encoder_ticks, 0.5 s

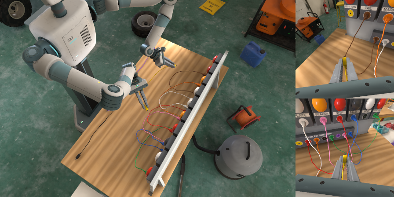R joints 88 0 -124 112 -130 99 -30, 562 -27 180, 63 -34 -70, -47 -88 0, 14. L joints 89 45 -134 128 -155 89 -40, 551 359 155, 57 41 -71, 59 -81 0, 14. Torso joints 876. Base. Camera 911 -521 1446, -26 38 -89, 85 53 -2
3054,2047,640,3323,567,3169,1707,14,3056,2557,521,3505,280,3063,1589,14,876,0,0,2048

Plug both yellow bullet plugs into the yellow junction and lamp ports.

3089,1969,687,3160,529,3012,1457,0,3051,2725,640,3420,224,2814,1245,0,876,0,0,2048
